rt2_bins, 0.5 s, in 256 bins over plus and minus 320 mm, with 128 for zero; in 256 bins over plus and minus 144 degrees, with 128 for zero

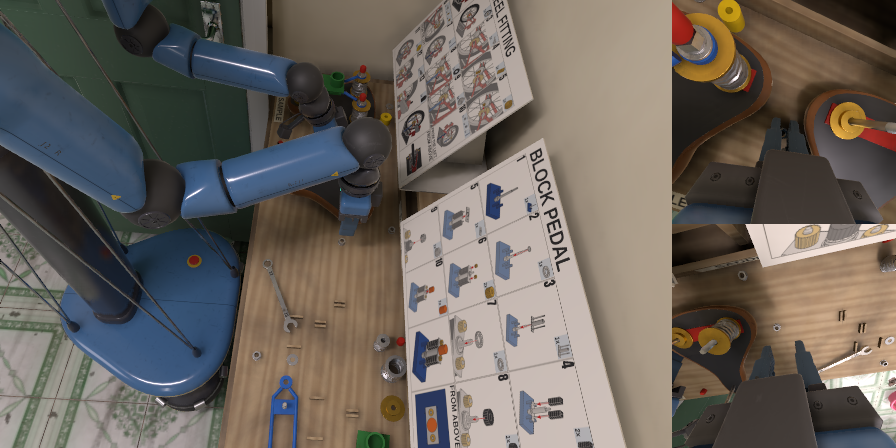R 518 -79 124, 0 0 -100, 0 -100 0, 32. L 503 178 35, 40 9 -91, 21 -98 0, 12. Base. Camera 431 -544 865, 7 52 -85, 99 3 11

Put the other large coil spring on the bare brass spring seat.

0 128 128 128 128 128 128 169 128 128 127 128 128 128 236 128 128 128
